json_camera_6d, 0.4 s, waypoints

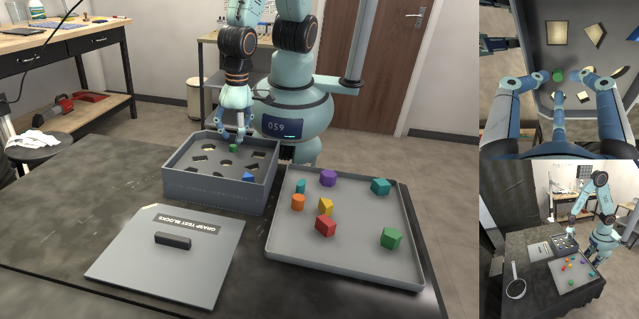R -11 -69 898, -2 86 50, -71 34 -62, 37, tips 0 -27 147, 23 13 147, -23 13 146. Base. Camera 1280, 3 -86 -51
{"arm": {"position": [-0.011, -0.069, 0.898], "rotation": [0.705, 0.372, -0.604, -0.709, 0.341, -0.617], "gripper": 0.037, "thumb": [0.000, -0.027, 0.147], "index": [0.023, 0.013, 0.147], "middle": [-0.023, 0.013, 0.146]}, "base": [0.000, 0.000, 0.000]}

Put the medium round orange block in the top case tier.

{"arm": {"position": [0.098, -0.008, 0.800], "rotation": [0.689, 0.384, -0.615, -0.724, 0.331, -0.605], "gripper": 0.037, "thumb": [0.000, -0.027, 0.147], "index": [0.023, 0.013, 0.147], "middle": [-0.023, 0.013, 0.146]}, "base": [0.000, 0.000, 0.000]}
